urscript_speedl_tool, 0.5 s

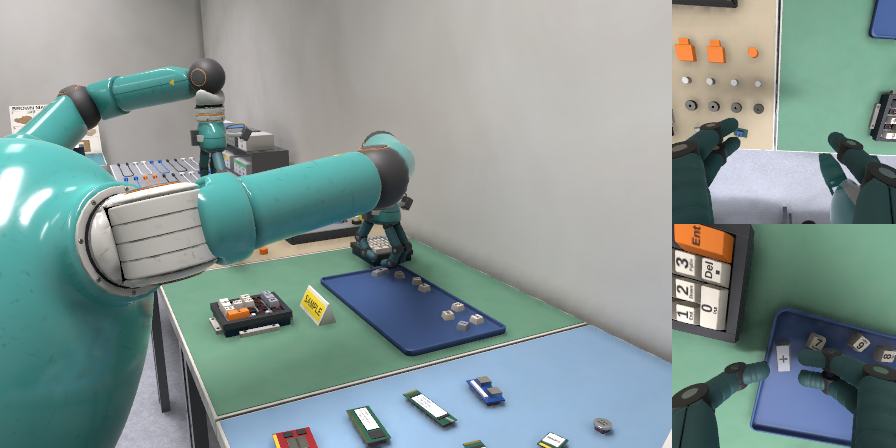R 82 390 1128, -1 100 -1, 66 0 -76, 27, tips 0 -22 130, 12 21 131, -12 21 131. L -255 246 1188, 1 100 0, 40 0 -92, 97, tips 0 58 145, 12 -57 146, -12 -57 147. Base. Camera 417, -1 26 97, 100 3 0

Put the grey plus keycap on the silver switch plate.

speedl(in_tool([-0.002, 0.001, 0.035, 0.00, 0.00, -0.03]), a=5) # right
rq_move(235) # right
set_thumb([0.000, 0.016, 0.000]) # right
set_index([0.000, -0.019, 0.000]) # right
set_middle([0.000, -0.019, -0.001]) # right
speedl(in_tool([0.000, 0.000, 0.000, 0.00, 0.00, 0.00]), a=5) # left
rq_move(57) # left
set_thumb([0.000, 0.000, 0.000]) # left
set_index([0.000, 0.000, 0.000]) # left
set_middle([0.000, 0.000, 0.000]) # left
set_base([0.000, 0.000, 0.000])
